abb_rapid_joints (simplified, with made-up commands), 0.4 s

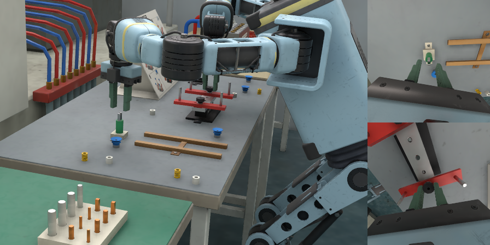R joints 129 30 -101 130 -87 80 -164, 352 -91 82, -1 0 -100, 99 -13 -1, 26. L joints 121 52 -90 99 90 -91 -59, 533 290 98, 0 0 -100, -96 27 0, 36. Torso joints 368. Base. Camera -25 1723 581, 23 -92 -32, -96 -27 6
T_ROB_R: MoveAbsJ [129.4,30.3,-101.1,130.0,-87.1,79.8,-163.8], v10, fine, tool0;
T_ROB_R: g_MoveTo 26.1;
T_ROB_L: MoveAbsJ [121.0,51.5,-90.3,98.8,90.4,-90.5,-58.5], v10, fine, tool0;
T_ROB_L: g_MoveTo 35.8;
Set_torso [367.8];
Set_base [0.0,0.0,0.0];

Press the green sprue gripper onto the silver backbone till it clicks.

T_ROB_R: MoveAbsJ [130.8,30.5,-102.0,130.3,-86.7,78.7,-128.0], v20, fine, tool0;
T_ROB_R: g_MoveTo 14.1;
T_ROB_L: MoveAbsJ [121.2,51.5,-90.1,98.7,90.6,-90.7,-58.6], v10, fine, tool0;
Set_torso [365.2];
Set_base [0.0,-0.1,0.0];
